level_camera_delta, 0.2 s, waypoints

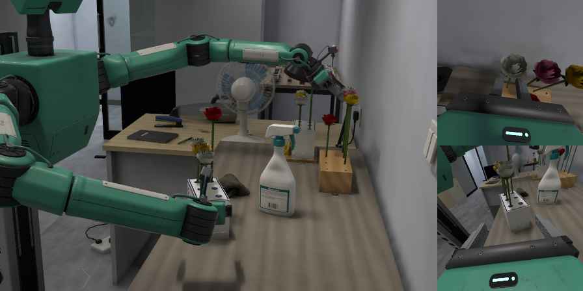R -34 492 1145, 1 25 97, 100 -2 -1, 110. L 437 356 1801, 72 68 -12, -17 0 -99, 26. Base. Camera 630, 0 29 96, 100 -1 0

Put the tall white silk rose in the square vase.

R500500500500500500500 L525522494500500500500 B500500501
